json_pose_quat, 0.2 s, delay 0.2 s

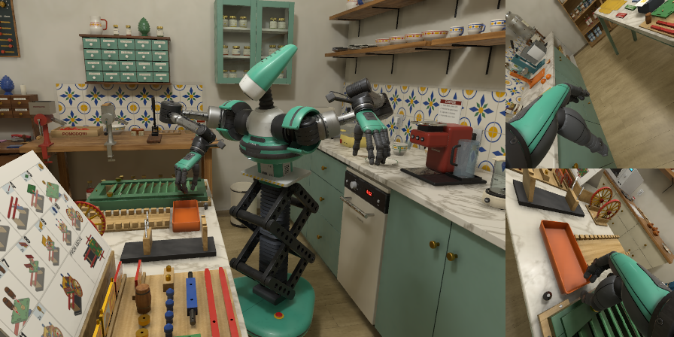R 465 -12 942, 3 0 -100, 99 10 3, 23, tips 14 27 124, 24 66 125, 6 66 125, -10 40 66, -21 39 60. L 235 567 1130, 1 0 -100, -57 -82 -1, 96, tips 15 12 123, 21 -106 124, 4 -106 125, -13 -107 122, -28 -104 102. Base. Camera 1232 1066 1366, -69 -67 -25, -70 72 2
{"right": {"position": [0.465, -0.012, 0.942], "rotation": [0.010, 0.672, 0.740, 0.011], "gripper": 0.023, "thumb": [0.014, 0.027, 0.124], "index": [0.024, 0.066, 0.125], "middle": [0.006, 0.066, 0.125], "ring": [-0.010, 0.040, 0.066], "little": [-0.021, 0.039, 0.060]}, "left": {"position": [0.235, 0.567, 1.130], "rotation": [0.001, -0.955, 0.297, -0.006], "gripper": 0.096, "thumb": [0.015, 0.012, 0.123], "index": [0.021, -0.106, 0.124], "middle": [0.004, -0.106, 0.125], "ring": [-0.013, -0.107, 0.122], "little": [-0.028, -0.104, 0.102]}, "base": [0.000, 0.000, 0.000]}

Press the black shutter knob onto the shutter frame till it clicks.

{"right": {"position": [0.421, 0.031, 0.922], "rotation": [0.005, 0.589, 0.808, 0.014], "thumb": [0.015, 0.027, 0.124], "middle": [0.006, 0.065, 0.125]}}
